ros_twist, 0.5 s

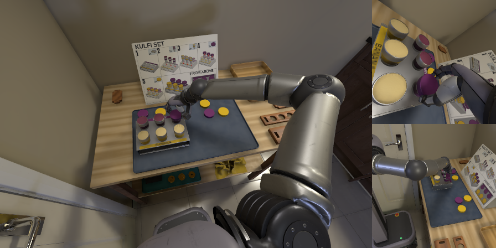R 525 -122 906, 1 1 -100, 77 64 1, 48, tips 13 7 105, 20 68 105, 5 67 105, -9 36 47. Base. Head -19 55. Camera 119 -26 1424, 54 -19 -82, -33 -94 0

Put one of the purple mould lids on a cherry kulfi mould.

twist: {linear: {x: -0.001, y: -0.001, z: 0.005}, angular: {x: 0.00, y: 0.00, z: 0.00}}
gripper: {position: 0.052}
thumb: {thumb_x: -0.003, thumb_y: -0.046, thumb_z: 0.005}
index: {index_x: 0.002, index_y: 0.025, index_z: 0.003}
middle: {middle_x: 0.000, middle_y: 0.026, middle_z: 0.005}
ring: {ring_x: 0.000, ring_y: 0.000, ring_z: 0.000}
cmd_vel: {linear: {x: 0.000, y: 0.000}, angular: {z: 0.000}}
head: {pan: 0.00, tilt: 0.00}
